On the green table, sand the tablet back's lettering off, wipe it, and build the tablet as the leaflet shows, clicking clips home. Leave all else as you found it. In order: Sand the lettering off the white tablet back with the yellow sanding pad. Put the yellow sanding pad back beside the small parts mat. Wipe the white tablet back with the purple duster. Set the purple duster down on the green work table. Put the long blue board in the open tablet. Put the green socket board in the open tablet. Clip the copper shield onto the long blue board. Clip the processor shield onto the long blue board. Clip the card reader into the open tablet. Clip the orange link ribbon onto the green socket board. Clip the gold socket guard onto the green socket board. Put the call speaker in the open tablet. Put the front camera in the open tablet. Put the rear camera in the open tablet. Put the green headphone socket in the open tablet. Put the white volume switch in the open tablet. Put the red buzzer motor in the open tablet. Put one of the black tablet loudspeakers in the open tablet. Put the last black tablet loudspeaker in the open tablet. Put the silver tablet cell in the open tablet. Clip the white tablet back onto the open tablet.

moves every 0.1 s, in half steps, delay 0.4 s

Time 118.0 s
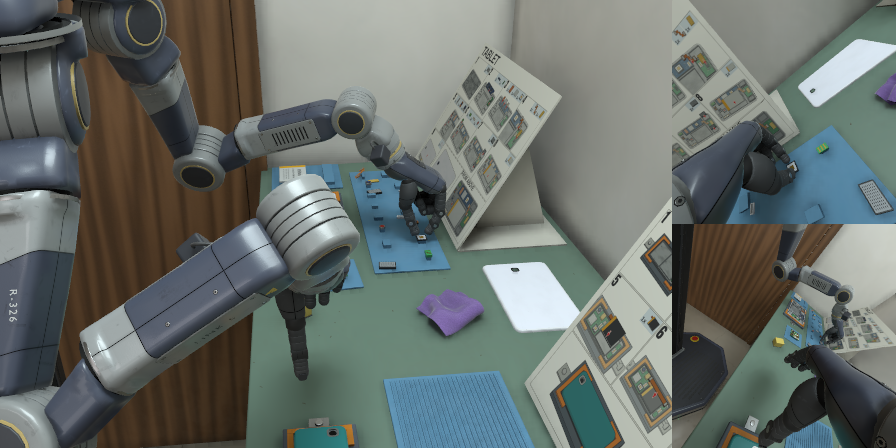C526 R491615410499600509494491599096t515488623i521606624m504606625r487607622l472604602e436606358 L536636515500600500400500490001t515465625i516441625m506456574r490460566l479461560e439609535

hold
Lt500493500i500499500
Lt500492498i501507498l500500499
Lt501486495i502514495m500500497r500500498l500500498
Lt502481492i503519493r500500497l501500497
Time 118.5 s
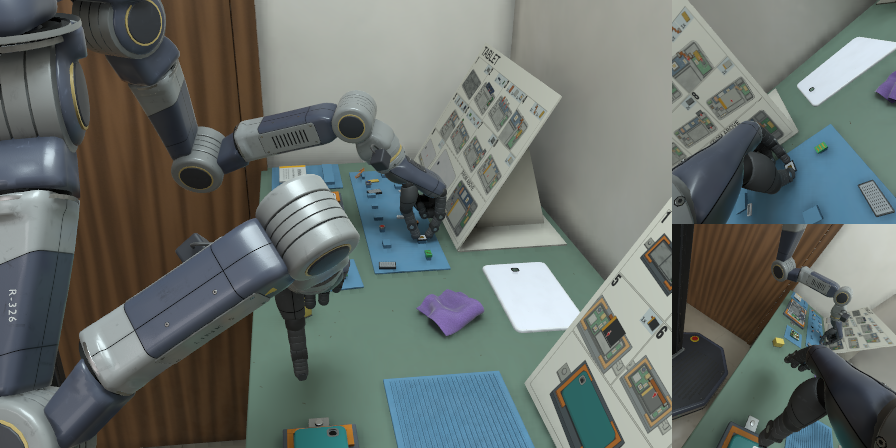C526 R491615410499600509494491599096t515488623i521606624m504606625r487607622l472604602e436606358 L536637515500600500400500490000t515463625i516442626m506456574r490460566l479461560e438610535

Lt502481492i503518493m500500497r500500497
Lm500500497r500500497l501500497
L497494500m500500497r500500497
L497476500m500500497r500500497l500500497
L494466502
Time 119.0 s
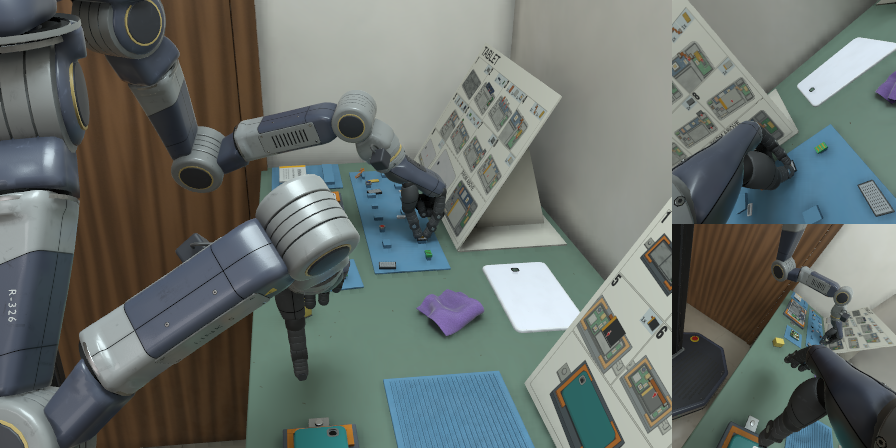C526 R491615410499600509494491599096t515488623i521606624m504606625r487607622l472604602e436606358 L536637515500600500400500490000t515460625i516445625m506456572r490460564l479461558e438610535

L485466507m500500497r500500497l500500498
L464476519e474504503
L434488534m500500497r500499498l500499498e439520483
L410496546500498500500e415532454
L399498550m500499498r500499499l500499499
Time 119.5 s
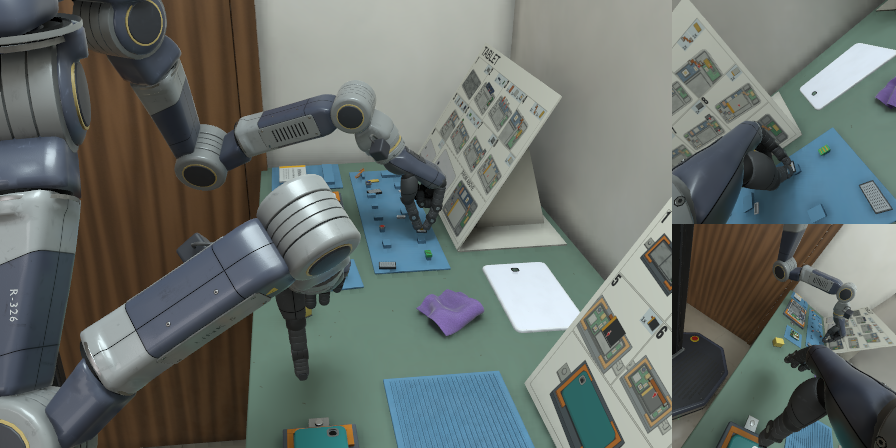C526 R491615410499600509494491599096t515488623i521606624m504606625r487607622l472604602e436606358 L535632515500600500400500490000t513459624i516445626m506456568r490461560l479461554e439609536

L396498550
L399496550500498503500m500499498r499499499l500499499
L412498544501498502500
L427504534501498502500e518498374
L448512522r500498499l500499500e509494430
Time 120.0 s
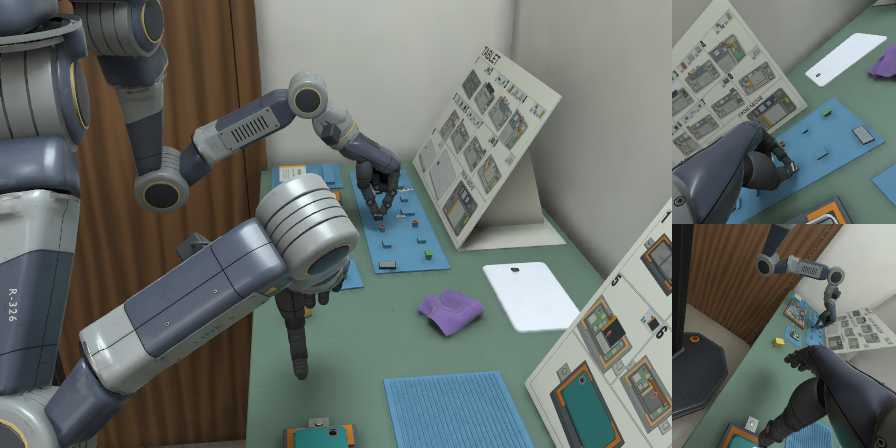C526 R490615410499600509494491599096t515488623i521606624m504606625r487607622l472604602e436607359 L514630526501600500401501489000t513459624i516445626m506455564r491460557l479460552e422615526

L472524513e499494464
L489526506e496496480
hold
L497504500
hold
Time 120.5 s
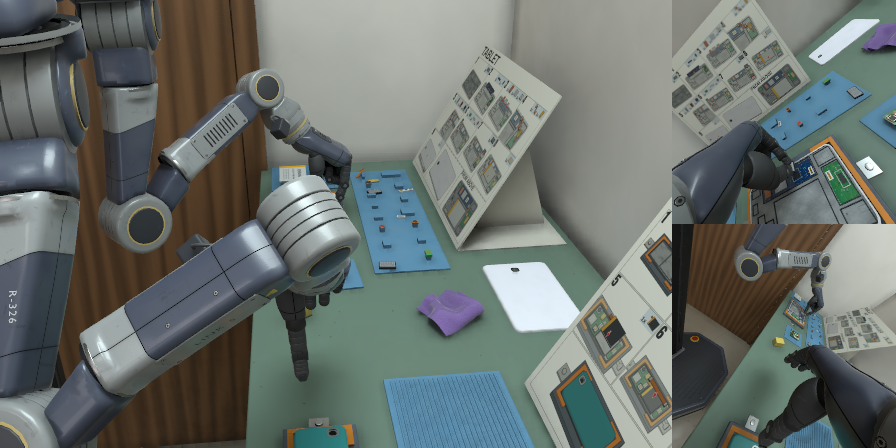C526 R491615410499600509494491599096t515488623i521606624m504606625r487607622l472604602e436607358 L496631535501600500401501487000t513459624i516445626m506455562r490458556l478459551e420617491

hold
L497500500500484500500t504484494i503516493
L496502501500472500500t503487495i502513495
L497504500500480500500t503489496i501511496
L497506500500492500500t502490497i500509497
Lt502492497i500508497m500500501
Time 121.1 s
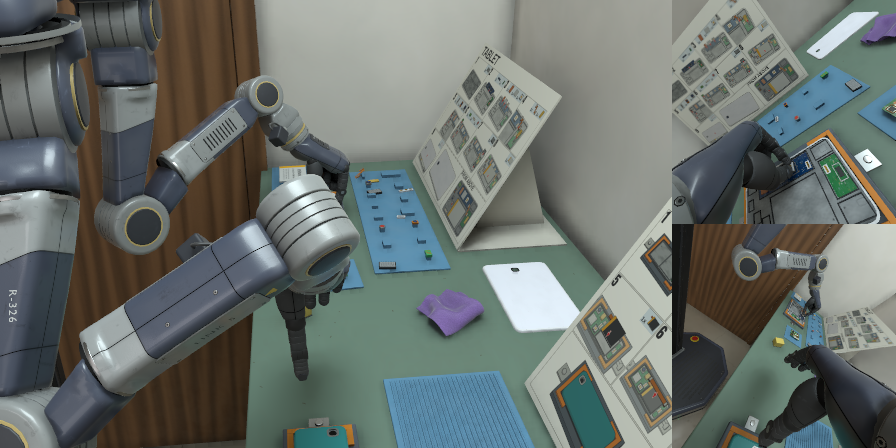C526 R491615410499600509494491599096t515488623i521606624m504606625r487607622l472604602e436606358 L495634535500600500401500488000t513459624i516445626m506455562r490457556l478458551e419617488

L498502501t502493498i500507498r500500501
Lm500501502l501501501
Lt502493498i501506498m500501502r500501502l501501502
L498500501500502500500t502494498m500501502
L498500501500510500500m500500502r500501502l500500502
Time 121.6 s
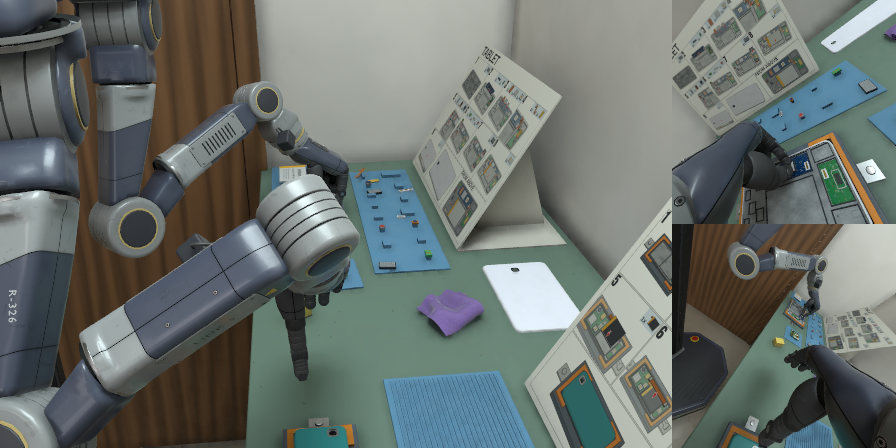C526 R491615410499600509494491599096t515488623i521606624m504606625r487607622l472604602e436606358 L495635535500600500404500474000t513459624i516445626m506455562r490457556l478458551e419615482

L497500500500516500500i501505498m500500502
L497504500500512500500
L500508500m500500501r500500501
L500512500m500500501
L497514500l501501501
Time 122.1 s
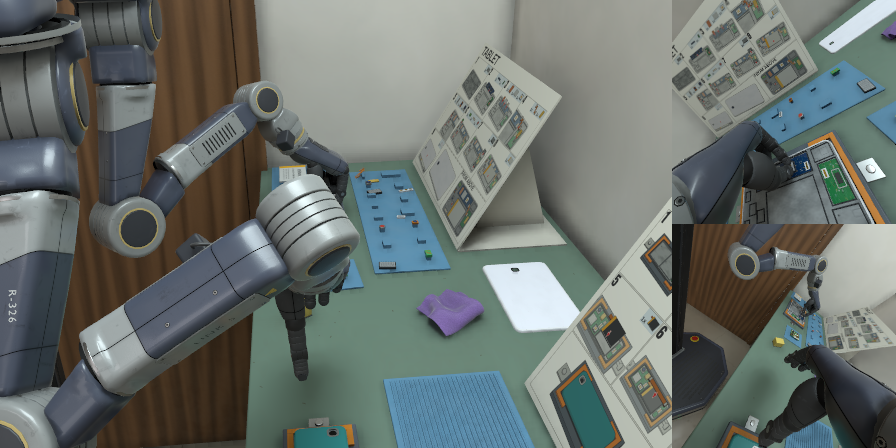C526 R491615410499600509494491599096t515488623i521606624m504606625r487607622l472604602e436606358 L495635535500600500403500477000t514460624i516445626m506456565r490458559l479459553e419616484

L497514500
hold
hold
L497508500t502495499i501504499m500500501r500500501
L497504500t502500499i500500499m500501503r500500502l500500502
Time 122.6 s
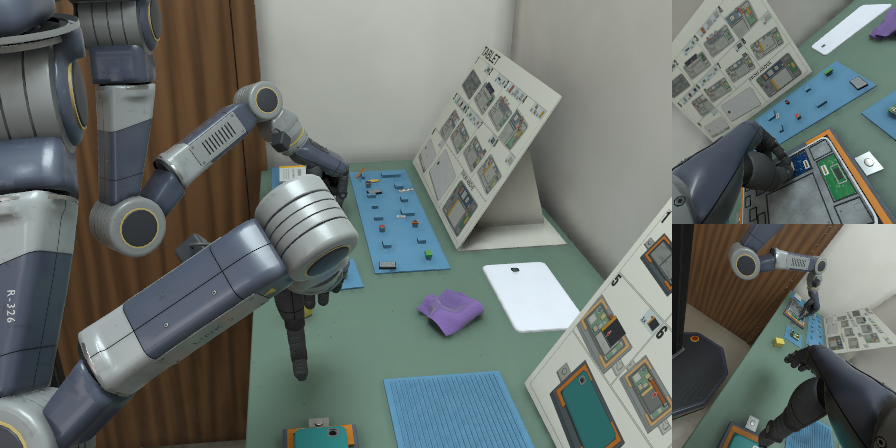C526 R490615410499600509494491599096t515488623i521606624m504606625r487607622l472604602e436606358 L495635535500600501402500482000t514460624i516445626m506456567r490459560l478459554e419616484

L497502500t501505500i499496500m500501504
L497500500t501507500i499495500m500501504r500500502
L497492500t501508500i499495500m500500503r500500502l500500502
L498482501i499495500m500500502
L498472501t500502500m500499502r500500502l500500502
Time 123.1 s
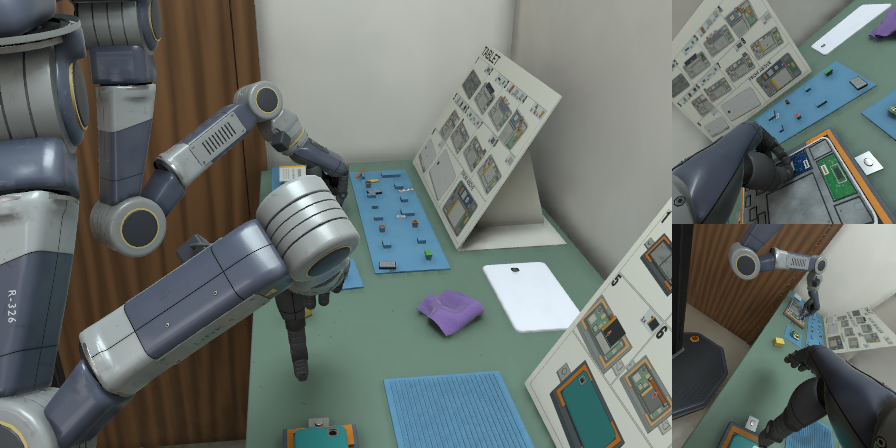C526 R491615410499600509494491599096t515488623i521606624m504606625r487607622l472604602e436607358 L495635535500600500402500482000t514460624i517444625m506457570r490459562l479460556e419616485

L497466500i500499500m500500501
L497476500t500499501
Lt500499500r500501501l500501501
hold
Li500501501
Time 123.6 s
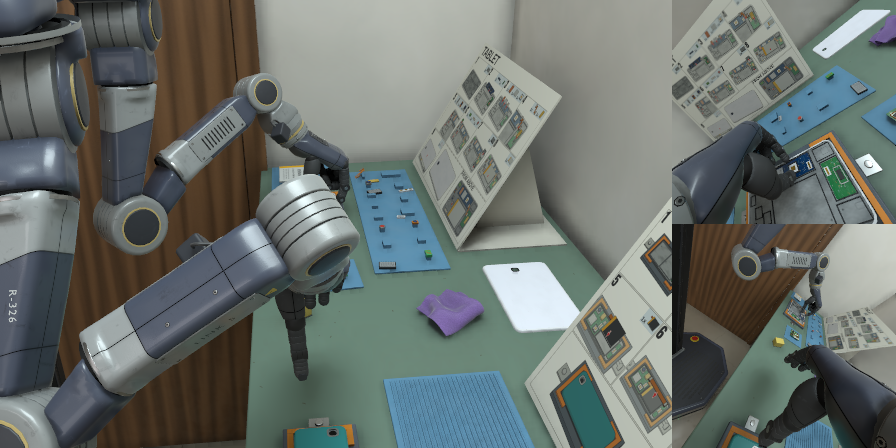C526 R491615410499600509494491599096t515488623i521606624m504606625r487607622l472604602e436606358 L495631535499600500402500482005t515468624i515439625m506456574r490459564l478460558e419617488

Li500500501
Lt500505502i499494502
Lt499518503i498479502
Lt500533501i499465500l501500500
Lt500538497i500464496
Lt501528496i501476496
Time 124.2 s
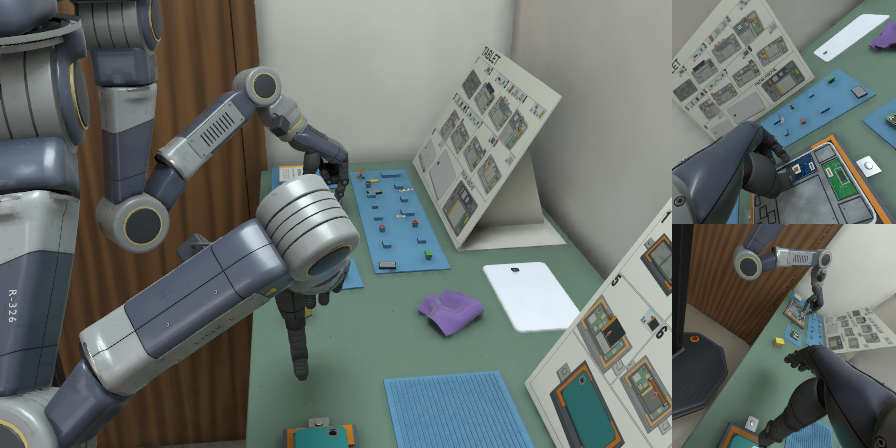C526 R491615410499600509494491599096t515488623i521606624m504606625r487607622l472604602e436606358 L495629535499600500402499482004t515467624i516439626m506457574r490460566l478461560e419617491

hold
hold
hold
hold
hold
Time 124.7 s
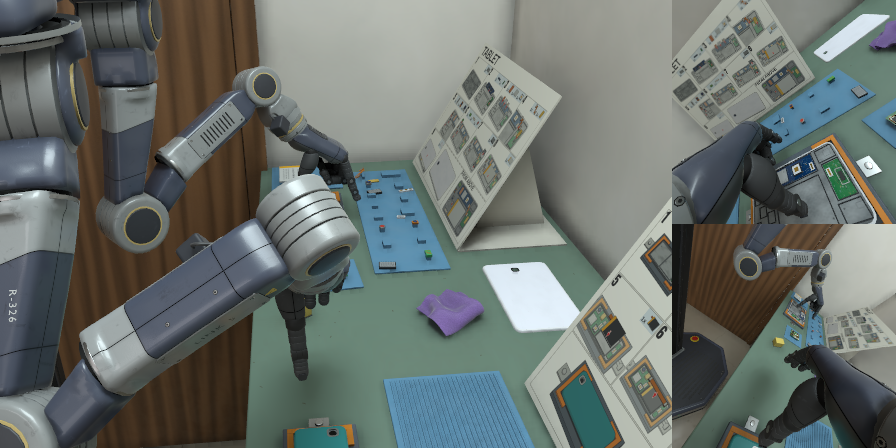C526 R491615410499600509494491599096t515488623i521606624m504606625r487607622l472604602e436606358 L495629535499600500402499482067t515509624i515397625m506457574r490460566l479461560e419617491

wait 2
L505502527501498492500t500488501i500513502
L509504558501498486500t500484500i500518498
L512508584502496480500t500486498i500516496
L516510604502494475500t499490493i500512486
L518512612504494471500t500488485i501511485
L516512614504494471500t500490486i501510489
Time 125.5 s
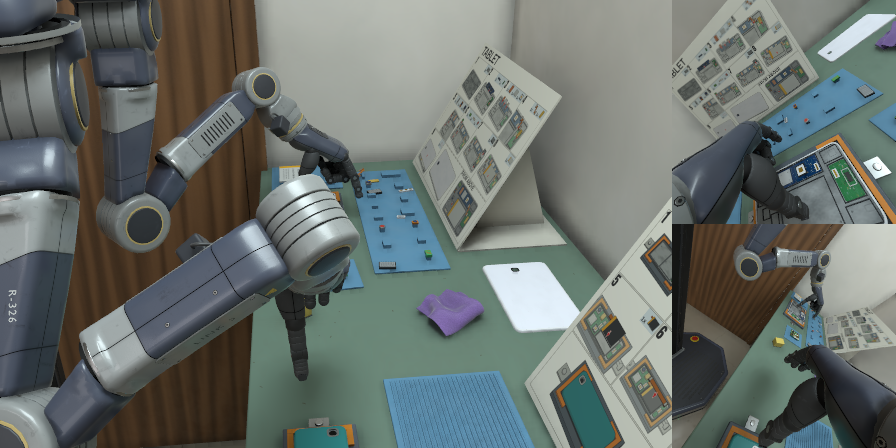C526 R491615410499600509494491599096t515488623i521606624m504606625r487607622l472604602e436606358 L496629539503600500402503481061t516505624i515402625m506457574r490460566l479461560e419617491

L518512612504494471500t501489490i501510496
L519510614505492472500t501489495i501510499
L518512612505492472500t501491498i501511500
L517512605504494473500t502490500i501505500
L513508585504494476500t501494500i501504500
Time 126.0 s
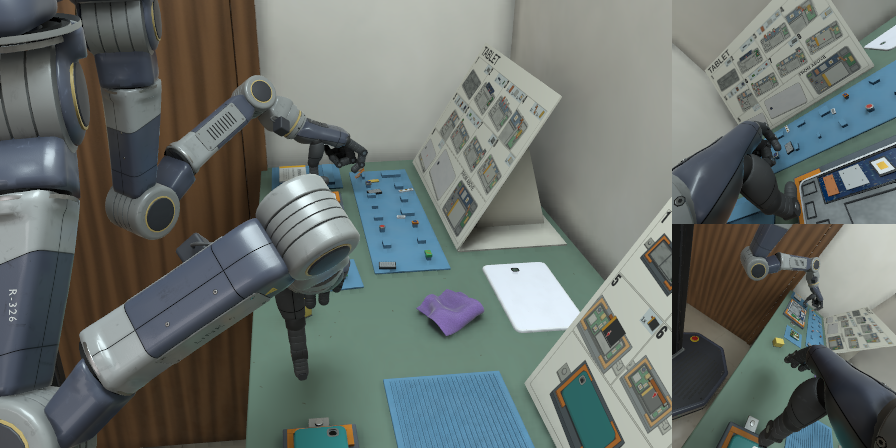C526 R491615410499600509494491599096t515488623i521606624m504606625r487607622l472604602e436607358 L501632567526596503406526477029t516485609i516425608m506457574r490460566l479461560e419618505

L509506560504496483500t500495500
L504504530502498490500t499505499i500503499m500500499l500500499
Lt500504499i500503499m500500497r500500498l500500498
Lt501499500i499500500m500499500r500500501l500499500
Lt500497500i500501500m500499500r500500499l500499500
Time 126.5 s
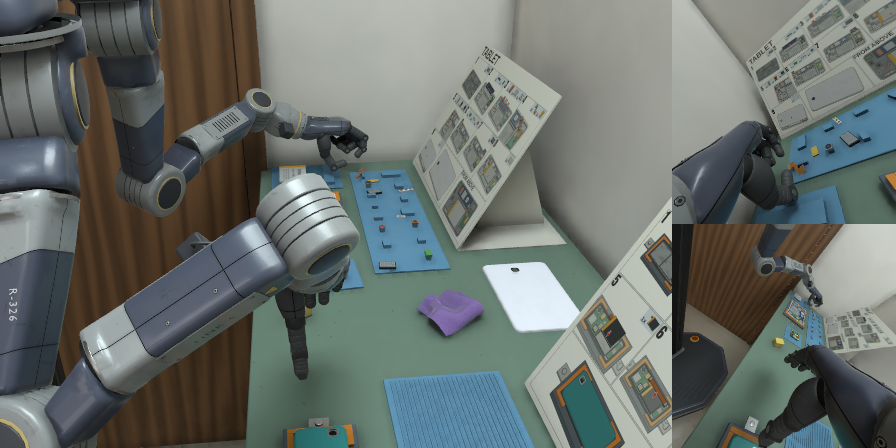C526 R491615410499600509494491599096t515488623i521606624m504606625r487607622l472604602e436607358 L507635595547588509416548473009t518471607i518436608m506457574r490460566l479461560e418616522

L499498498i500501500m500500499r500500498l500499499
Li500499500m500500501r500500501l500500501
L499498498t500498499i500501499m500501500r499500500l500501500
L500498497t501498500i500499500m500500502r500500502l500501501
Lr500500501
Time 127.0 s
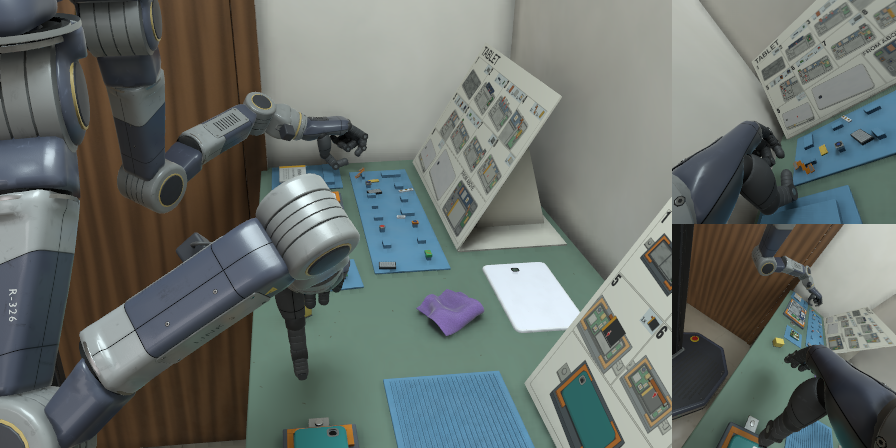C526 R491615410499600509494491599096t515488623i521606624m504606625r487607622l472604602e436607358 L507635597550586509418550473008t517471606i518439607m507456573r490460564l479460559e418615524

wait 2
L512514498499494508500
L524528498499488514500
L523528499500490510500
L512520498
L504512499
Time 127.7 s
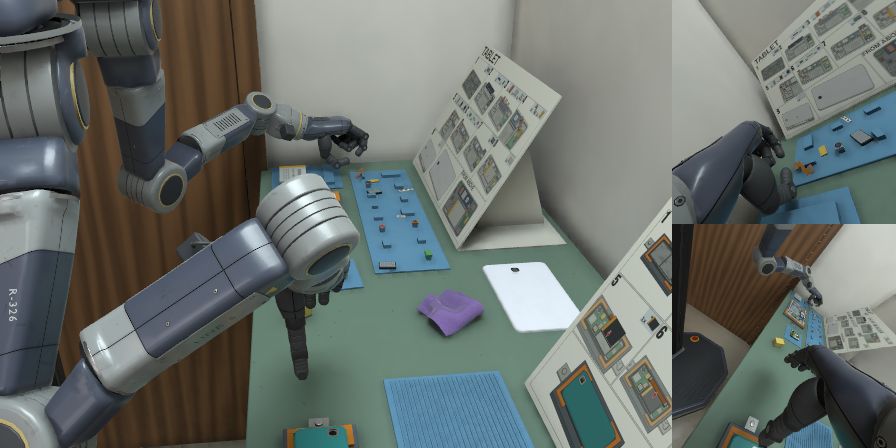C526 R491615410499600509494491599096t515488623i521606624m504606625r487607622l472604602e436606358 L508636597549587510417549472007t518469606i518438607m507456574r490460566l478461559e418615524

hold
hold
hold
L500500500499500508500t499500501
L500500500498500517500
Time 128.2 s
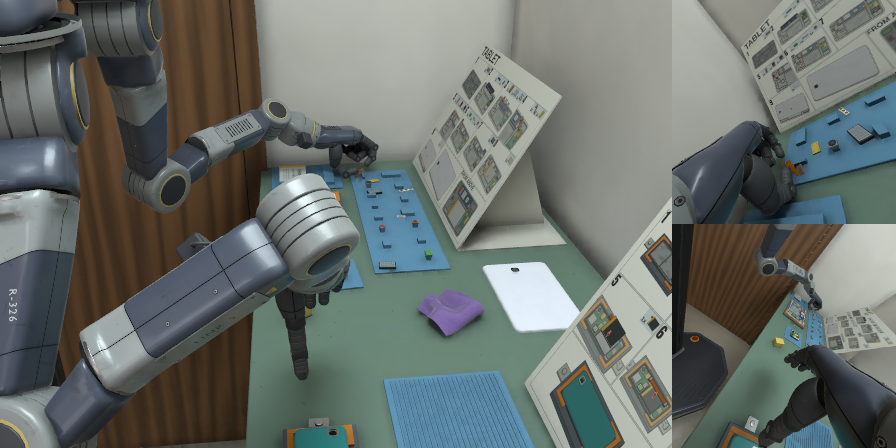C526 R490615410499600509494491599096t515488623i521606624m504606625r487607622l472604602e436606358 L512641597543590512416544468007t518469606i518438607m507456574r490460566l478461559e420615525

L500500500500500516500
L500500500499500511500
L499498498499500506500
L497498500
hold
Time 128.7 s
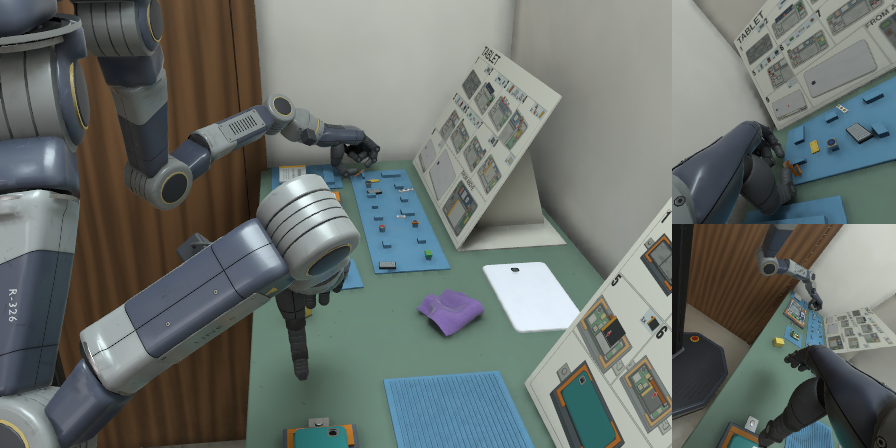C526 R491615410499600509494491599096t515488623i521606624m504606625r487607622l472604602e436606358 L512642597535593511413537468007t517469607i518438607m507456574r490460566l478461559e420615527

hold
hold
L500500500500506513500
L503500500500512526500
L504502502501514530500
L504504502501514530500
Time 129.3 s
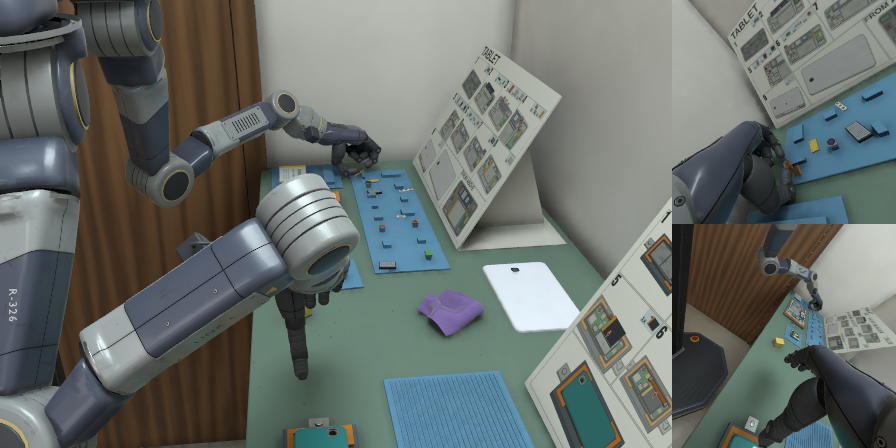C526 R491615410499600509494491599096t515488623i521606624m504606625r487607622l472604602e436607358 L512642597532594511412534468007t517469607i518438607m507456574r490460566l478461559e421614529

L501504502500512528500
L498504501500510526500
L494502499500506516500
L492500499
L489498499
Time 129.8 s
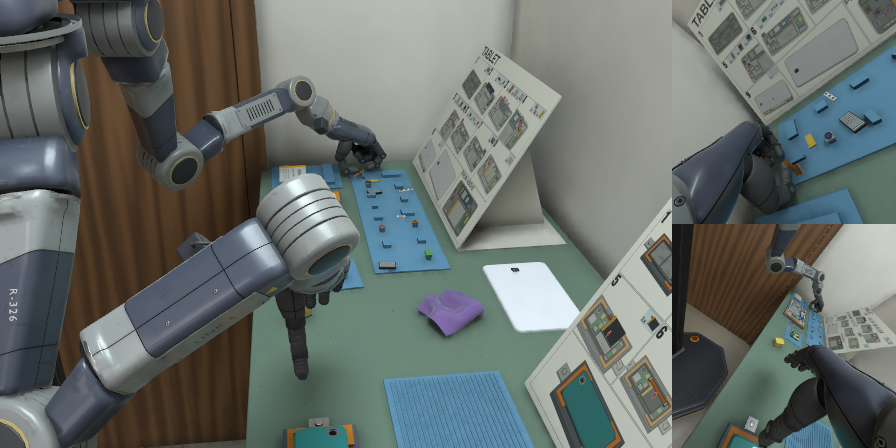C526 R491615410499600509494491599096t515488623i521606624m504606625r487607622l472604602e436607358 L512643597510599509403512478007t517469607i518438607m507456574r490460566l478461559e424610538

L489498499t501501500
L490498500
L491500502
hold
L496498498
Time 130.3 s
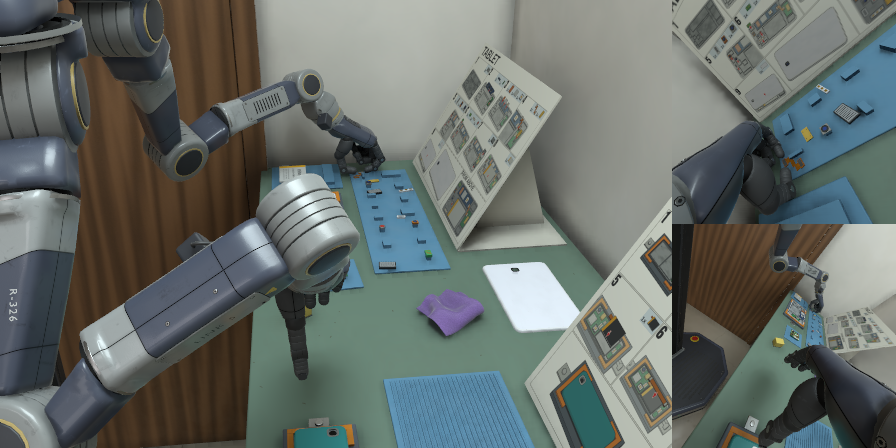C526 R491615410499600509494491599096t515488623i521606624m504606625r487607622l472604602e436607358 L510644598501600509402502481006t517468607i518437607m507456574r490460566l478461559e425607543

hold
hold
hold
hold
L503498497500488500500
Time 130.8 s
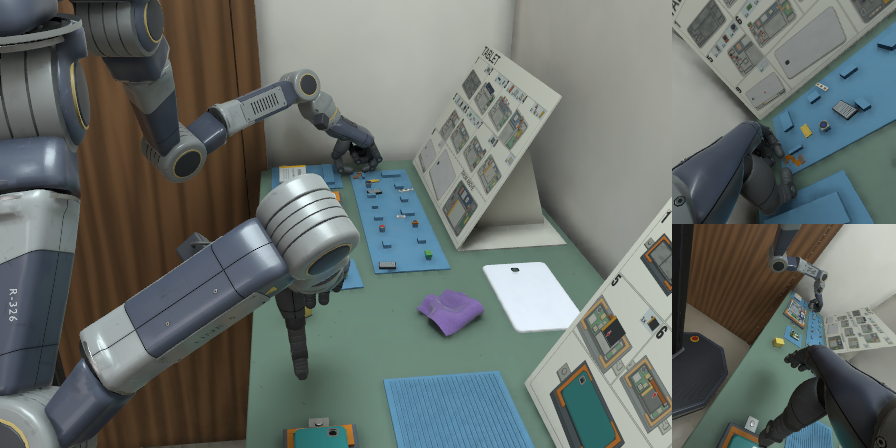C526 R491615410499600509494491599096t515488623i521606624m504606625r487607622l472604602e436607358 L509644598501600509402502481007t518469606i518437607m507456574r490460566l478461559e425608542

L506498498500476500500
L506498495502472499500
L503498495502474499500
L502500496500484500500
hold
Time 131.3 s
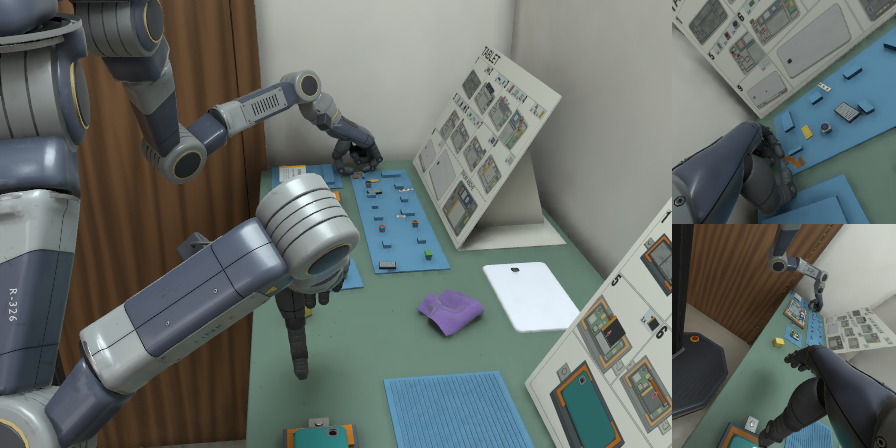C526 R491615410499600509494491599096t515488623i521606624m504606625r487607622l472604602e436607358 L509644597500600509403502475007t518469606i518437607m507456574r490460566l478461559e425608542

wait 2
Lt499500500
Lt499495500i500504500
hold
Lt500496500i500505500
Li500504500
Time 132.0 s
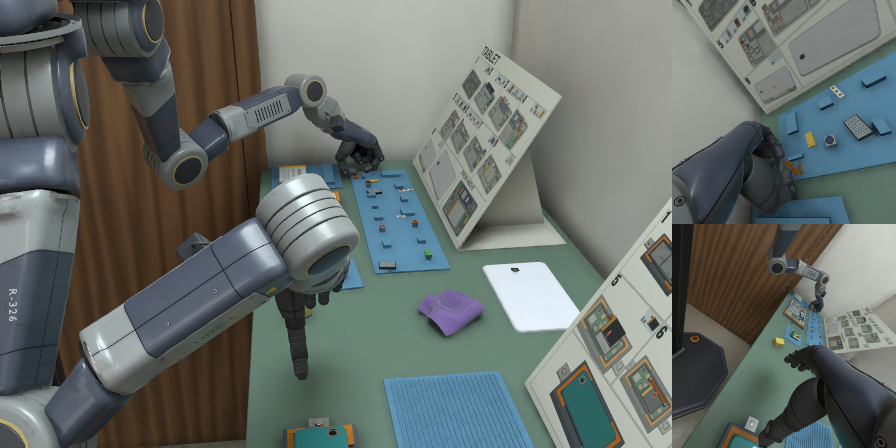C526 R491615410499600509494491599096t515488623i521606624m504606625r487607622l472604602e436607358 L510644597499600509408502461007t518469606i518438607m507456574r490460566l478461559e426610539

Lt501500500i500500501
Lt500501499i500501499m500500499r500500499
Lt501498498i501504498m500500497r500500497l501499498
Lt500497498i501505498
Lm500500497r500500497l501499497
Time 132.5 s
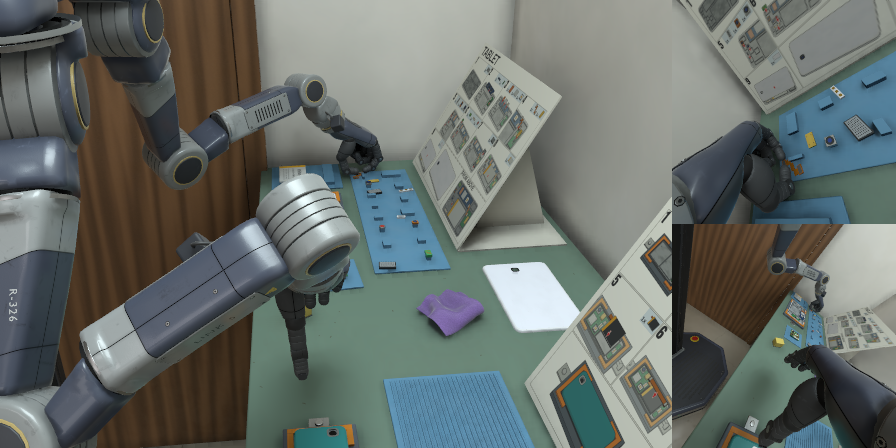C526 R491615410499600509494491599096t515488623i521606624m504606625r487607622l472604602e436607358 L510644597499600509408503461001t517465607i518442608m507456574r490460566l478461559e426610539

Lm500500497r500500497
L499490498i501505498m500500497r500500497l500500498
L499474498t501496498m500500497r500500497l500500498
L499462496t501495498m500500497r500500497l500500498
L497462490
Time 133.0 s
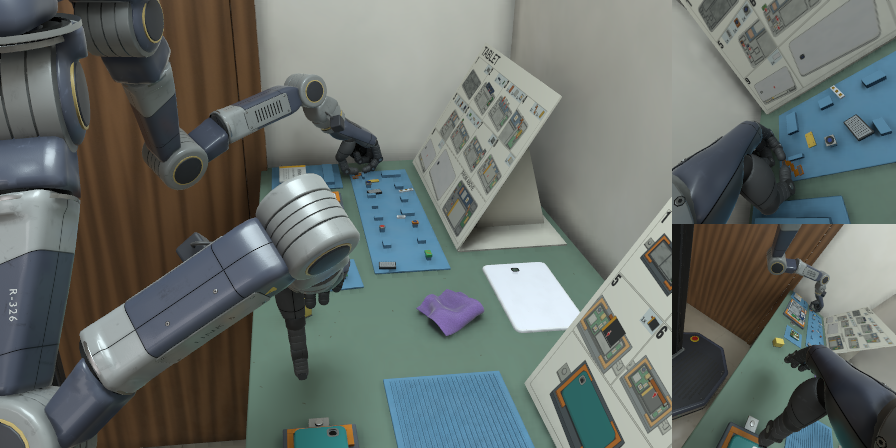C526 R491615410499600509494491599096t515488623i521606624m504606625r487607622l472604602e436607358 L510644597499600509408502461001t518465606i519442607m507456571r490460563l479460557e426610539

L491470471500502500500m500500497r500499497l500499498
L484482443500506500500
L480490416500510500500
L474494397500512500500m500499498r499499499l500499498
L472498388500514500500
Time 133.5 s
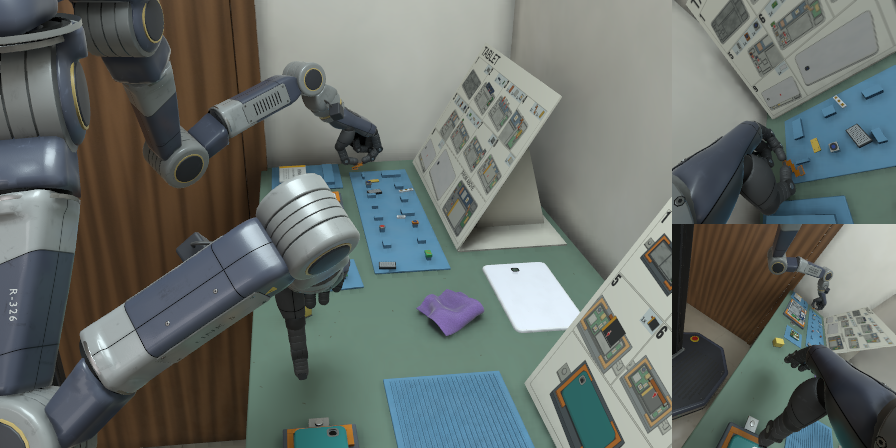C526 R491615410499600509494491599096t515488623i521606624m504606625r487607622l472604602e436607358 L510637595499600509408503461001t518466606i519443608m507456566r490460559l479460554e426609540

L471498384498516501500
L471498384498516501500r500498499
L470500385498514501500
L472500385498514501500
L472498385500514500500e489488374
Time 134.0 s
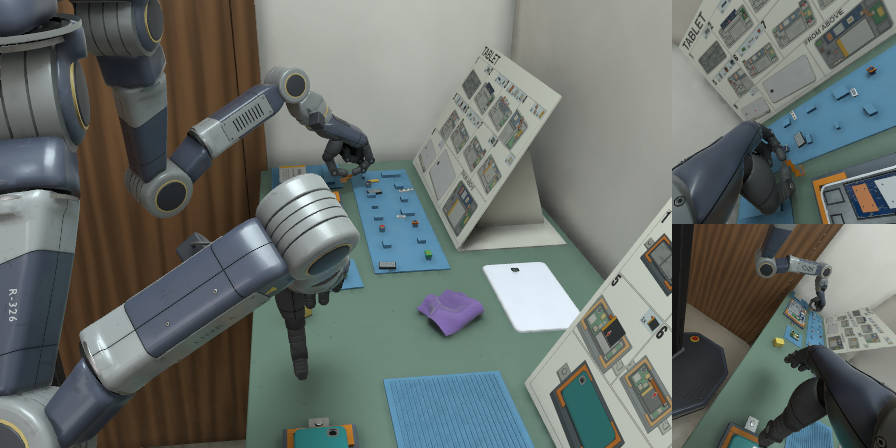C526 R491615410499600509494491599096t515488623i521606624m504606625r487607622l472604602e436606358 L504635570500600509404503471001t518466606i519443608m507455563r490458556l478458551e421616522

L474500397500514500500e487478378
L478502417498510501500e485472403
L485512445500506503500e485476435
L492524475
L496524495500502500500
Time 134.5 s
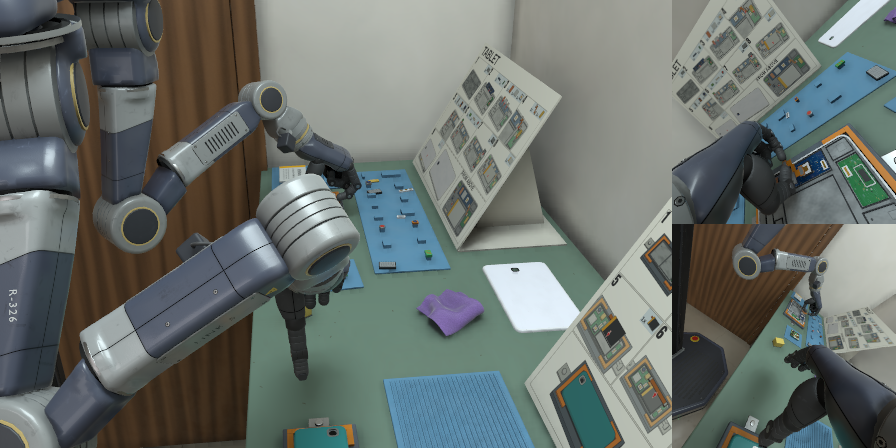C526 R491615410499600509494491599096t515488623i521606624m504606625r487607622l472604602e436607358 L497634538502600509401503484001t518466606i519443608m507455563r490457556l478458550e418617490

hold
hold
hold
hold
hold
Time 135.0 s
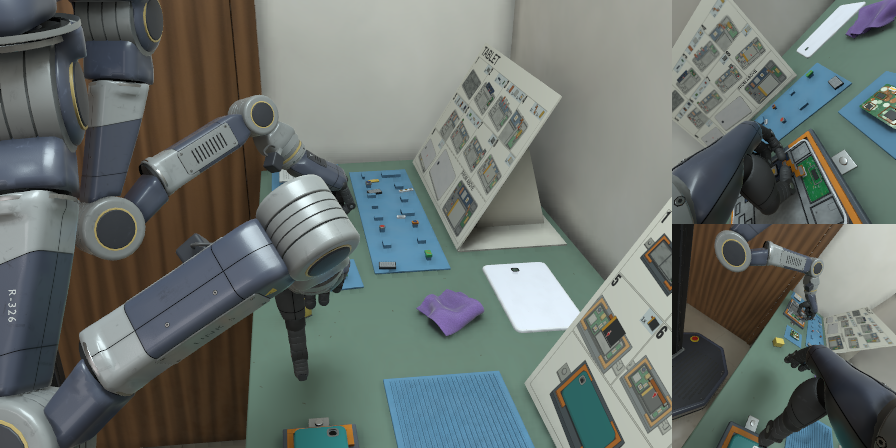C526 R491615410499600509494491599096t515488623i521606624m504606625r487607622l472604602e436606358 L494638528501600509401503488001t518466606i519443608m507455563r490457556l478458550e415612473

L497500503
hold
L498500501
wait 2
L498502501500496500500
L497504503500494500500
L497504503
L498504501500498500500
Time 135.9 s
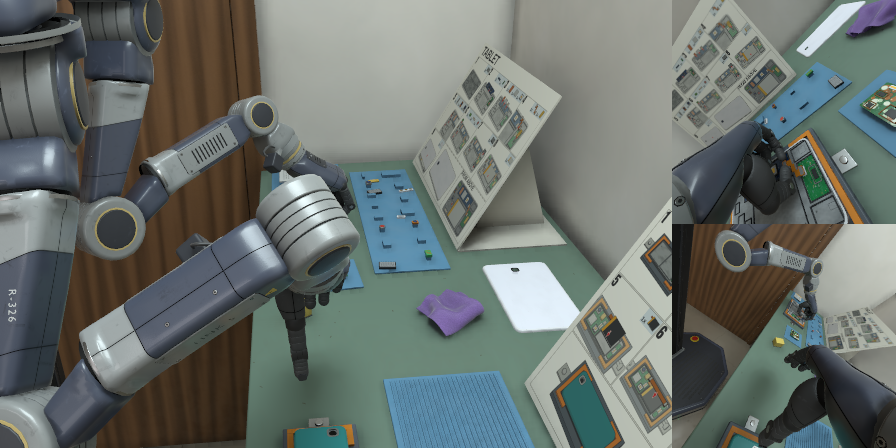C526 R491615410499600509494491599096t515488623i521606624m504606625r487607622l472604602e436606358 L494638529501600509401503488001t518466606i519443608m507455563r490457556l478458550e415612473

L498504501
L498502501
hold
hold
Lt500497499i500502499
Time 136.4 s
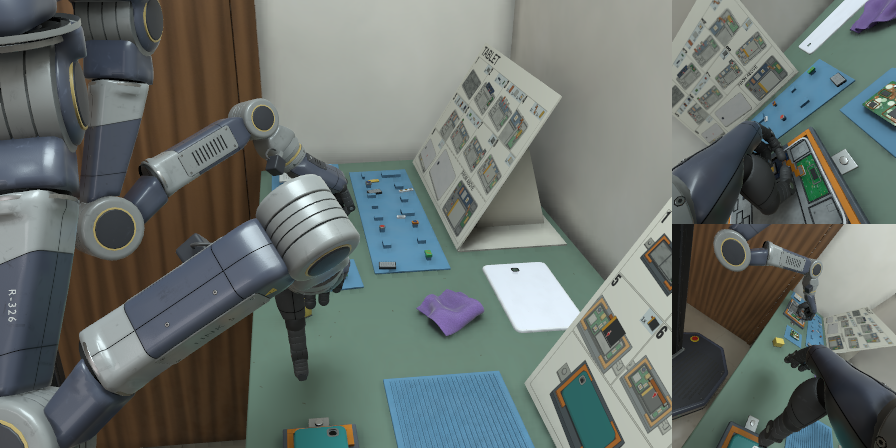C526 R491615410499600509494491599096t515488623i521606624m504606625r487607622l472604602e436606358 L494640529501600509401502485001t518466606i519443608m507455563r490457556l478458550e415611472

Lt501500500i500501500
Lt500502500i500498500
Lt500503501i500497500
Lt500503500i500495500m500500501r500501501l500500501
Li499497500m500501505r500502504l500502504
Lm500502507l501503504
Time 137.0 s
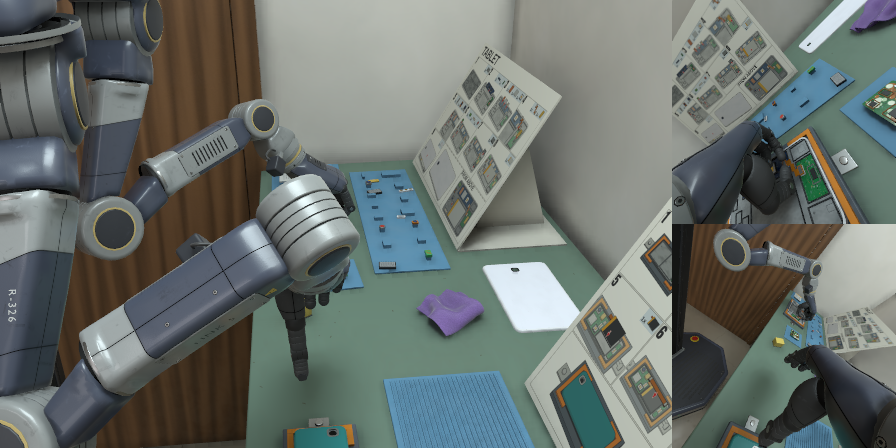C526 R491615410499600509494491599096t515488623i521606624m504606625r487607622l472604602e436606358 L494640529501600509401502485001t518466606i519443608m507455563r490457556l478458550e415611472

Lt499500500m500501507r500501506l500501504
L498496501m500500506l500500502
L498490501499498498500r500500504l500500502
L497488500499486498500
L495492497496468498500m499500502r500500502l501500502
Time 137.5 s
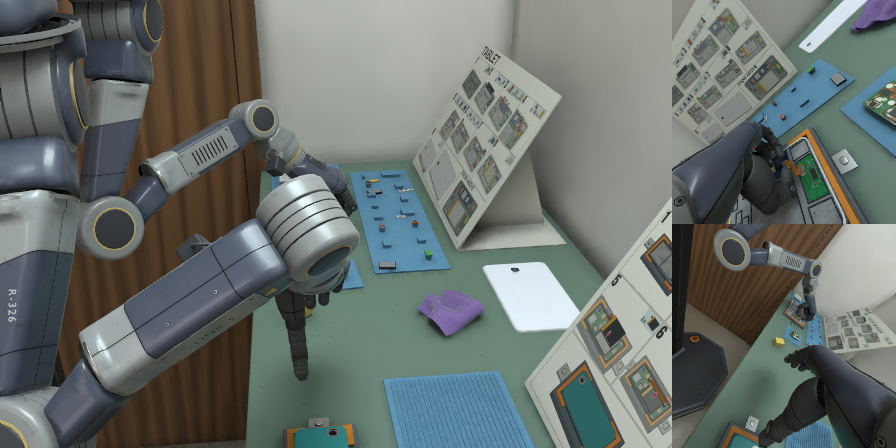C526 R491615410499600509494491599096t515488623i521606624m504606625r487607622l472604602e436606358 L494640529501600509401502485006t518469606i518438608m507457567r490459559l478460554e415611472

L492498494495452497500e504470442
L491500492495440497500r500501501l500500502e512456423
L491500492495434497500r500501501l500500502e522444417
L491500492495432497500
L492500494495440497500
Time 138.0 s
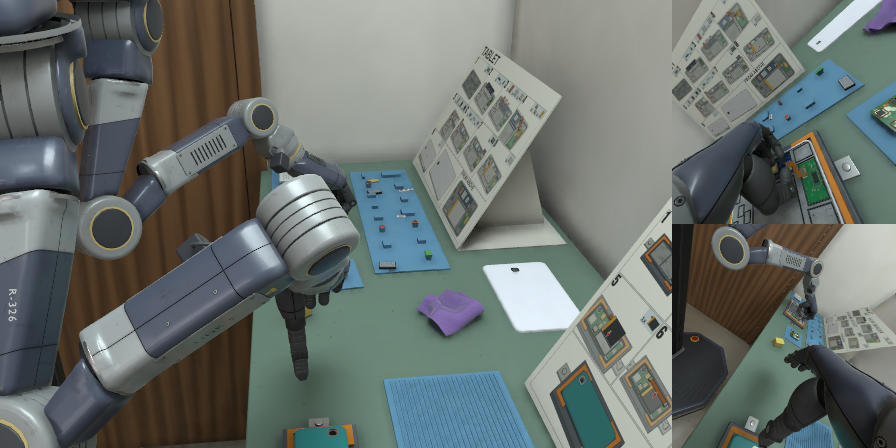C526 R491615410499600509494491599096t515488623i521606624m504606625r487607622l472604602e436606358 L494638529501600508404503474006t517468607i518438608m507457573r490459564l478461557e415610470

L495498497497456497500
L494502499499472498500e510480481
L496506501e493504504
L497512503e488512510
L497516500e492508506
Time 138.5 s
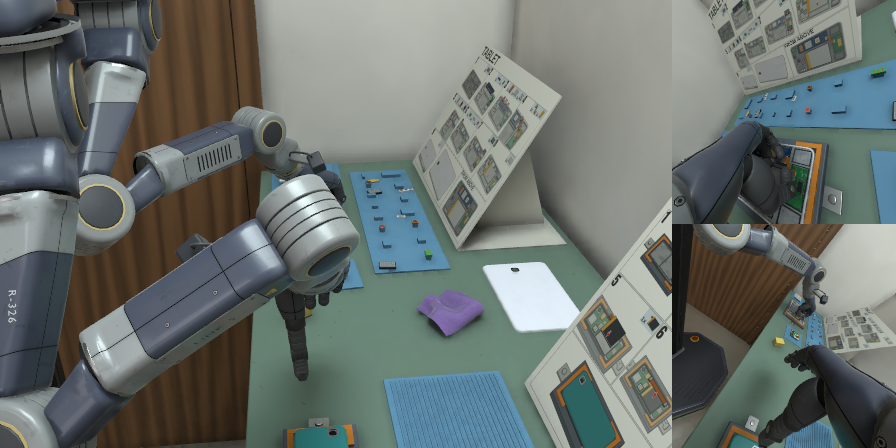C526 R491615410499600509494491599096t515488623i521606624m504606625r487607622l472604602e436606358 L492638526501600502435503424006t517468607i518438608m506457574r490460566l478460559e421595449

L497516500e495504504
L497520500
L498522501i500500501
L498522501t501500501
Lt501501502
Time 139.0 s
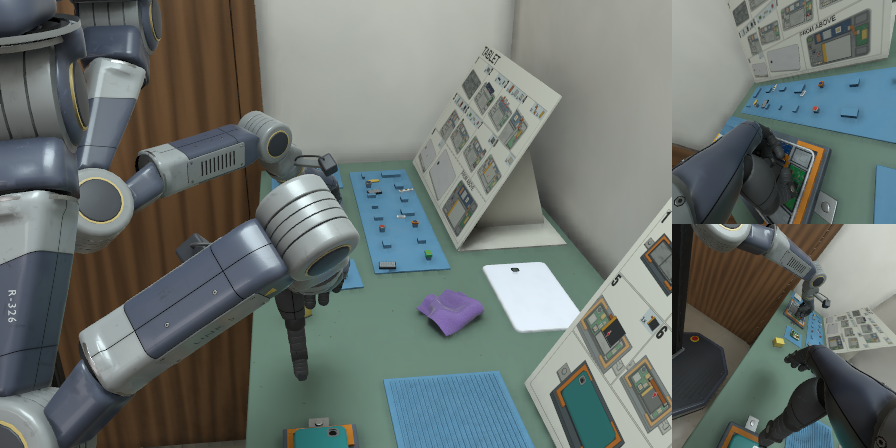C526 R490615410499600509494491599096t515488623i521606624m504606625r487607622l472604602e436607358 L492640526502600502445503417006t517468606i518438607m506457574r490460566l478460559e421594448

Lt501502503
Lt501502504
Li499499503
Lt501503504
Lt501503504
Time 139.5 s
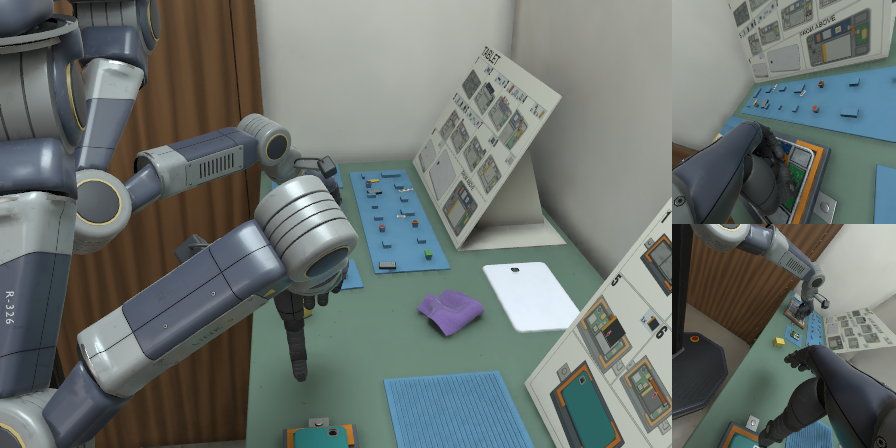C526 R490615410499600509494491599096t515488623i521606624m504606625r487607622l472604602e436606358 L492640526503600503445504417004t517467605i518439606m506457574r490460566l478460559e421594448

L497518500i499498503
L499508498t501504504
L500500500t501504504
L500492500t501505504
L498484501i499498502
L497470500i500499500
L497466500t499498498i500501499
L497480503t499497497i500501498
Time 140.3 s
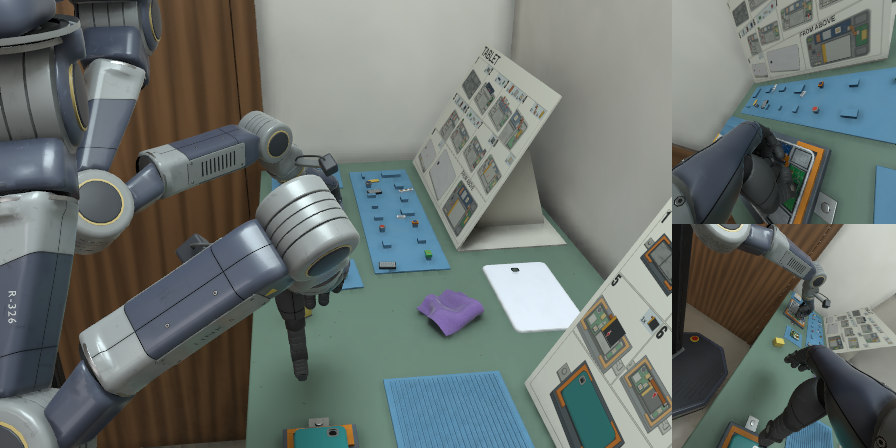C526 R491615410499600509494491599096t515488623i521606624m504606625r487607622l472604602e436607358 L492639526502600502444503417006t518468608i518438609m506457574r490460566l478460559e421594448

hold
hold
L498500501
Li500500501
Lt501503504i499494507
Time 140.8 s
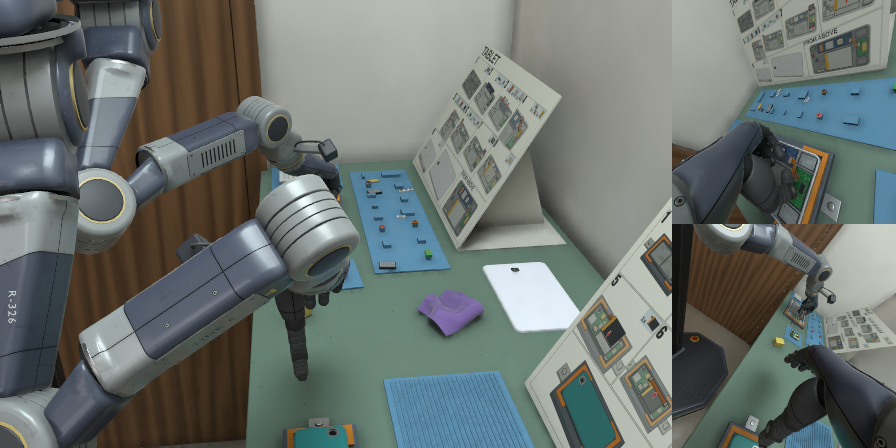C526 R491615410499600509494491599096t515488623i521606624m504606625r487607622l472604602e436607358 L492634526501600502444503417007t517469607i518437608m506457574r490460566l478460559e423594448

Lt500518515i497480516
Lt500533517i497465515
Lt499536510i499469507
Lt499526502i501479499
Lt498513499
Lt498505499
hold
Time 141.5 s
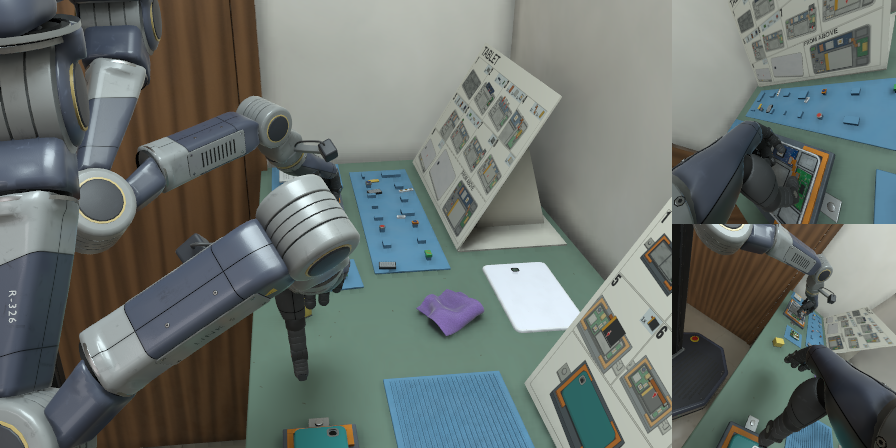C526 R491615410499600509494491599096t515488623i521606624m504606625r487607622l472604602e436607358 L492634526501600502444503417035t518486621i514415625m506457574r490460566l478460559e423594448

hold
L509498526500510500500t500495501i500511501
L519498552500518500500t500486501i500517501e526562566
L521498560498520501500t500484501i500515501e521574591
L522498557498522501500t500487500i500513500
L520496556499522498500t500488500i500513500
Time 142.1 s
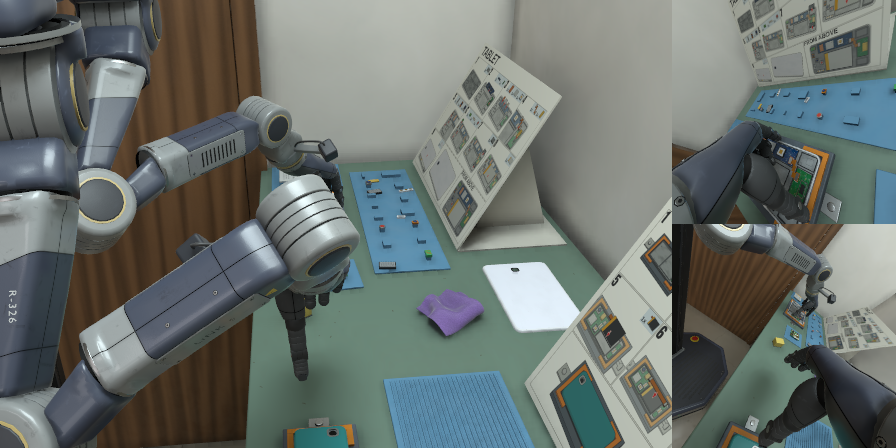C526 R491615410499600509494491599096t515488623i521606624m504606625r487607622l472604602e436607358 L492634526501600502444503417071t515512623i515395624m506457574r490460566l478460559e423594448

L521496553499520498500t500487500i500512500e497554612
L517496546502516499500t500488500i500512500e462554643
L512498537500514500500t500490500i500512500e438540660
L510500531499512498500t500491500i500511500e434516669
L507502530497510500500t500491500i500510500e451498645
